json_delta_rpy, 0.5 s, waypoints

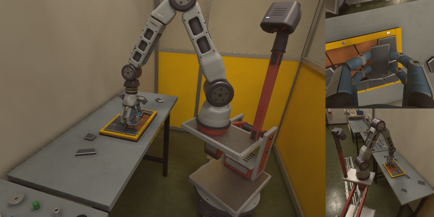R 618 -273 64, 12 5 -99, 91 39 13, 37, tips 19 -26 146, 18 27 146, -18 28 146, -18 -28 146. Base. Camera 1051 476 546, -59 -68 -43, -76 65 2

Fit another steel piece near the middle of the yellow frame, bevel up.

{"arm": {"position": {"x": -29.7, "y": -53.7, "z": 1.1}, "rotation": {"roll": 1.2, "pitch": -2.5, "yaw": -43.6}, "grip": 0.18, "thumb": {"thumb_x": 0.0, "thumb_y": 14.7, "thumb_z": -3.9}, "index": {"index_x": 0.0, "index_y": -21.3, "index_z": -5.9}, "middle": {"middle_x": 0.0, "middle_y": -21.4, "middle_z": -5.8}, "ring": {"ring_x": 0.0, "ring_y": 20.6, "ring_z": -5.9}}}
